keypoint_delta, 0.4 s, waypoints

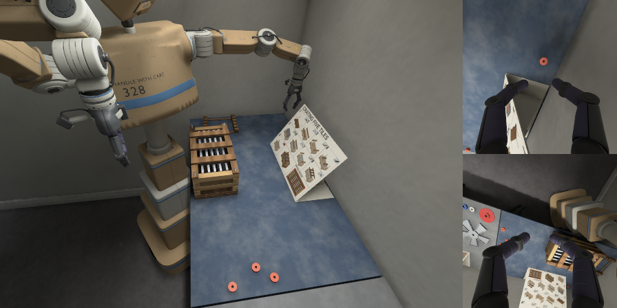R -265 371 395, 0 100 0, -43 0 90, 33, tips 0 -25 146, 0 24 146. L 357 632 1097, -2 100 -1, 88 2 48, 40, tips 0 29 146, 0 -27 146. Base. Camera 821, 1 68 74, 100 -2 0

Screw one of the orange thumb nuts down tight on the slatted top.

R499596500499501505503501497t500499500i500500500 L509622503500499503509501504t500500500i500500500 B500500500
